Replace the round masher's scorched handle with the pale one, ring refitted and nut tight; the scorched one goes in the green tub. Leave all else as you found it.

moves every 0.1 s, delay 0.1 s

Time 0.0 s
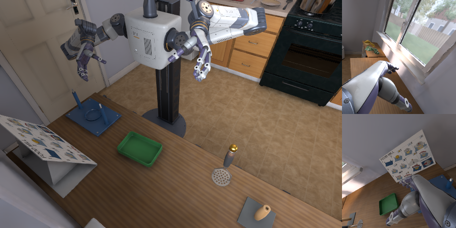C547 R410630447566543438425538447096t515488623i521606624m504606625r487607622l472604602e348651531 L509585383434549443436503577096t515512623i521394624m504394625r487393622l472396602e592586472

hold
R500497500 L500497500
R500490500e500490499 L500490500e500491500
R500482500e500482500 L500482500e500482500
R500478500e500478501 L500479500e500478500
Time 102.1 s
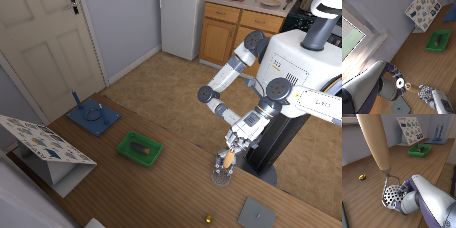C547 R560711356486573434402499520010t517529624i516564625m507543574r490540566l479539560e553679455 L557642352500600499587500549023t515472625i523434625m507434626r490457556l478458551e625574297

Rt499512497i501488497
Rt498507498i500492498m500500497r500500497l501500497
R501507500t497500500i499501500m500500497r500500497 L500501499
R501508501t497497501i499505502m500500497r500500497l500500498 L500506499
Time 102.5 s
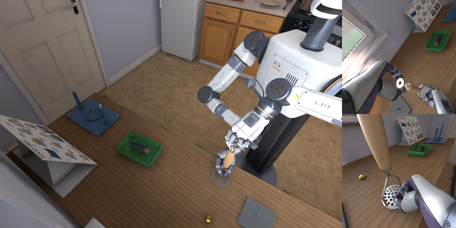C547 R560711355486574434402500520000t519539621i517554622m507544570r490540562l479539556e553679454 L557643352500600500587500549023t515472625i523434625m507434626r490457556l478458551e625574297

Rt497495502i499507503m500500497r500500497l500500498 L499512499
R500509501t497493502i499507503m500500497r500501498l500501498 L499515499
Ri498508503m500500499l500501500 L499514499
R500510500t496492502i498509503m500500501r500501501 L499511499
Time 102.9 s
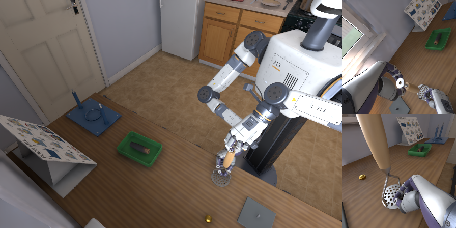C547 R560711355486573433402500520000t519538622i517554622m507544567r490540560l479540554e553679455 L557648351500600499587500549023t515472625i523434625m507434626r490457556l478458551e623577296

Rm500500503r499501502l500500502 L499508499
Ri498510503r500500503l500499502 L499506499
Rt496492502m500500503r500500502l500499502 L499505498
Rr500500502 L499504498
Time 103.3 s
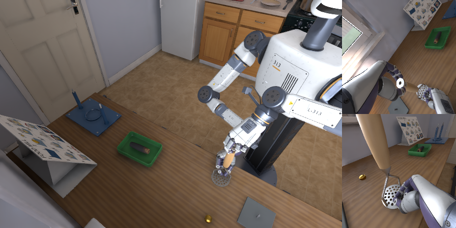C547 R560711355486573433402500520000t519537622i517554622m507544570r490541562l478539556e553679455 L557651351500600499587500549023t515472625i523434625m507434626r490457556l478458551e622578296

Rl501500501 L499502499t502490498m499506498
Ri498510503m500500501
Rr500500501l500500501
Rl500500501
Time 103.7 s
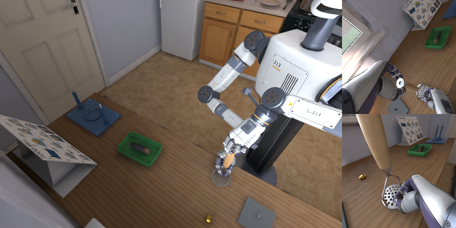C547 R560711355486573433402500520000t519537622i517554622m507543572r490541564l479539557e553679455 L557651351500600499587500549023t516472625i523434625m506435626r490457556l478458551e621579296

hold
Rm499500501 L499500498t499490498
L498500497
Ri498510503m500500501
hold
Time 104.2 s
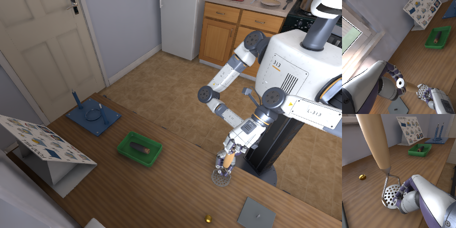C547 R560711355486573433402500520000t519537622i517554622m506543572r490541564l479539558e553679455 L556651351500600499587500549023t515472625i523434625m506435626r490457556l478458551e622579296

L499501499
hold
L499502499
L499505499
L499507499
L499507499
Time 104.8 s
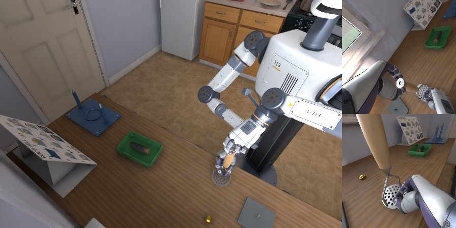C547 R560711355486573433402500520000t519537622i517554622m507543573r490541564l479539558e553679455 L556652351500600499587500549023t515472625i523434625m506435626r490457556l478458551e621580296

L499507499
L499507499
L499506499
hold
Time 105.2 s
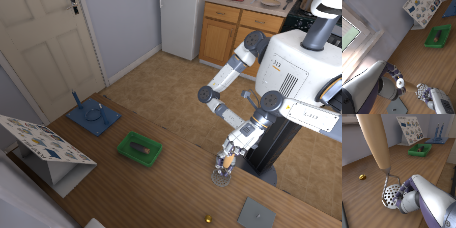C547 R560711355486573433402500520000t519537622i517554622m507543573r490541564l479539558e553679455 L556655351500600499587500549023t515472625i523434625m506435626r490457556l478458551e620581296

hold
Lt500492498i500503499m500504498
Lt500497500i500501500m500501500
Lt500501500i500499500m500499500
Lt500503500i500497500m500497500
Lt500505500i500495500m500495500
Lt500510499i500489500m500489499r500500503l500502504
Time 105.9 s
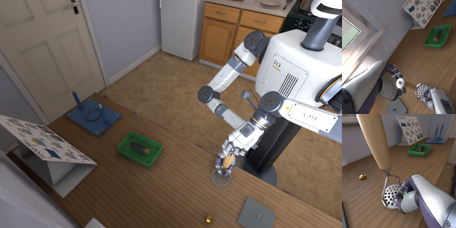C547 R560711355486573433402500520000t519537622i517554622m507543573r490541564l479539558e553679455 L557655351500600499587500549029t515475625i524431625m506431626r490457556l478458551e620581296

Lt500507499i500493500m500492499r500501504l500501503
Li500498500m500496500r500502507l501502506
L498499499i500501500r500501504l501501504
L498488499r500499503l500500503e505491502
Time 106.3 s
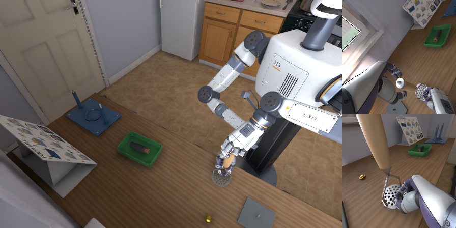C547 R560711355486573433402500520000t519537622i517554622m507543573r490541564l479539558e553679455 L556654351500600500587500549043t515482624i524425625m506424625r490459563l479461557e620581296

L499477497m500501500r500500502l500500502e512486502
L502476489500499500500r500500502e520490497
L505483478500498500500e527499491
L508497466501496500500r500501501l501500501e533510486
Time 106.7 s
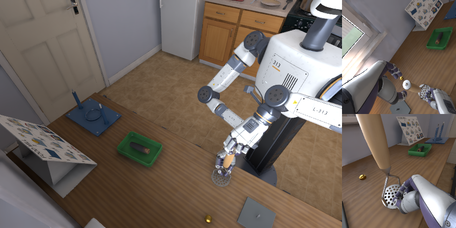C547 R560711355486573433402500520000t519537622i517554622m507543573r490541564l479539558e553679455 L557646347500600499587500550043t515482624i524425625m506425625r490459565l478461559e628577294

L508511458501495500500r500501501e535518484
L501523459500495500500r500501501
L493532464500495500500
L484537471500496500500
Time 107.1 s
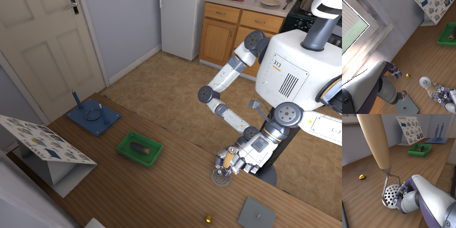C547 R560711355486573433402500520000t519536622i517555622m507543573r490541564l479539558e553679455 L558654331500600500583500556042t515482624i524425625m506425625r490460566l479461559e638586288

L480540476499496500500
L479541479499495500500e480514500
L479541480500495500500e481514500
L479540480500496500500e479517502
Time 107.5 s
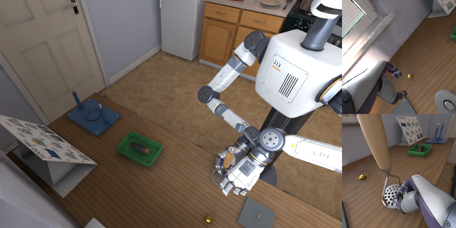C547 R560711355486573433402500520000t519536622i517555622m507543573r490541564l479539558e553679455 L550671321500600500579500562042t515482624i524425625m506425625r490460566l479461559e631593288

L479541479500495501500e482525500
L479541479500495501500e484531500
L479542479500495501500e483529502
L478541479500496500500e480524505
